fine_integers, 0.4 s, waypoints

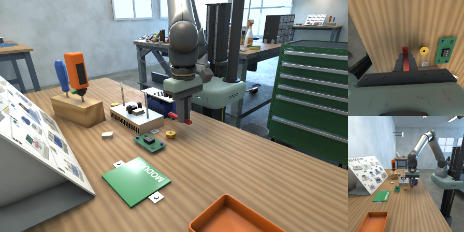R 464 336 47, 0 0 -100, 100 -1 0, 13. Base. Camera 874 744 321, -61 -67 -42, -73 68 -2
46447,33629,4688,-22271,-22113,49,1274,0,0,0

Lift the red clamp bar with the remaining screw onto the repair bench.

46448,33670,1446,-22293,-22102,-6,0,2,-1,0
